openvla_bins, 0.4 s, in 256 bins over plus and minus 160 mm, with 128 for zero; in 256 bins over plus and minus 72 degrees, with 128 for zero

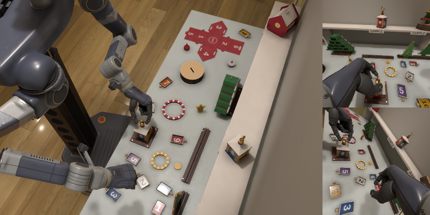R -121 249 1089, 4 51 86, 93 -34 15, 8, tips 15 30 124, 16 62 125, 6 44 74, -10 40 66, -21 39 60. L -77 52 1242, -1 93 37, -100 -4 7, 14, tips 15 -27 125, 15 -67 126, 6 -44 74, -10 -40 66, -22 -39 59. Base. Camera 1208, -4 -51 -86

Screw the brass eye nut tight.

128 128 128 128 128 128 20 128 128 128 128 128 128 128 128 128 128 128 128 128 128 128 127 126 128 122 111 100 11 128 125 128 129 133 128 128 128 128 128 128 128 128 128 128 128 128 128
